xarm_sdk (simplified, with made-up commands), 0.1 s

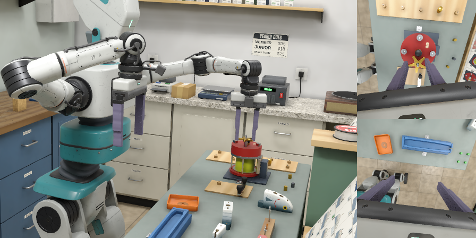R 320 -340 271, 0 0 -100, 0 -100 0, 128. L 547 217 163, 0 0 -100, 97 25 0, 50. Base. Camera 877 -1585 654, -31 92 -23, 94 33 5
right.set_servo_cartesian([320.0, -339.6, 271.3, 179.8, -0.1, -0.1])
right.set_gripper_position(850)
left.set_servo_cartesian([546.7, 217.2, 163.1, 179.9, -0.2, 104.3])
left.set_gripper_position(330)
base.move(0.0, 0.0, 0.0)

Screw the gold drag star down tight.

right.set_servo_cartesian([320.0, -339.8, 271.3, 179.8, -0.1, -0.1])
left.set_servo_cartesian([546.7, 217.2, 163.1, 179.9, -0.2, 76.3])
left.set_gripper_position(290)
